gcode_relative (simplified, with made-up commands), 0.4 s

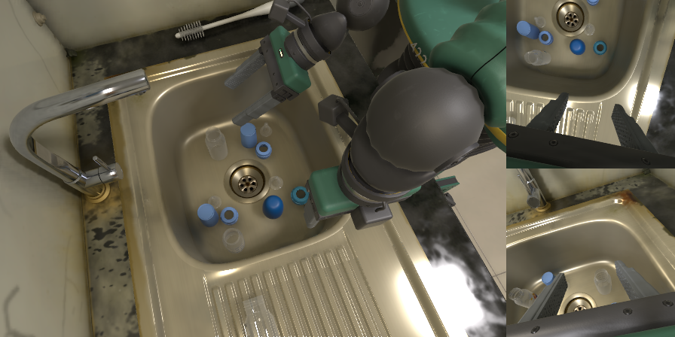R 588 -3 232, 75 -6 -66, -8 -100 0, 77. L 500 261 264, 0 0 -100, -100 6 0, 70. Camera 642 338 711, -9 -38 -92, -96 28 -3

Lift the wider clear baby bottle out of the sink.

T1 G91 G1 X7.7 Y2.8 Z-50.9 A0.3 B3.4 C-15.4 S77.1
T2 G91 G1 X-1.8 Y-4.1 Z-4.9 A-0.1 B0.1 C16.4 S63.0
